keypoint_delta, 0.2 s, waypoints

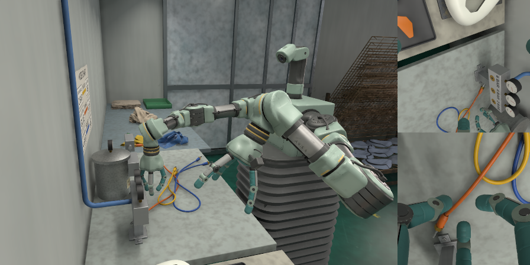R -168 526 965, 0 100 0, 90 0 -44, 31, tips 0 -24 146, 21 12 147, -20 12 146. L 66 337 628, -49 87 -10, -69 -46 -56, 142, tips 0 82 147, 71 -41 147, -71 -41 147. Base. Camera 608, 1 29 96, 100 -3 0

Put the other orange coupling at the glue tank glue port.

R500500501495499501503499497t500499500i500500500m500500500 L500500500 B500500500
